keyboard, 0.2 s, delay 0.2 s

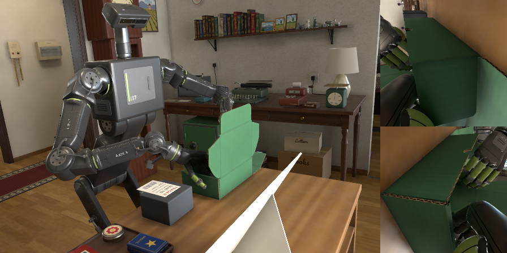R 28 440 960, 55 68 -48, 62 5 78, 29, tips 16 19 124, 22 63 126, 4 65 125, -12 64 122, -28 64 110. L 161 455 1125, 54 63 -55, 71 1 71, 23, tips 15 -26 124, 19 -66 126, 4 -63 124, -14 -62 122, -29 -64 110. Base. Camera 490, -2 25 97, 100 7 0

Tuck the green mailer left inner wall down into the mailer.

R> a3 r11 w18 i4 j4 z17 ring 0 1 0 little 1 2 -1 L> a5 r29 w10 q1 j2 z17 ring 0 -2 0
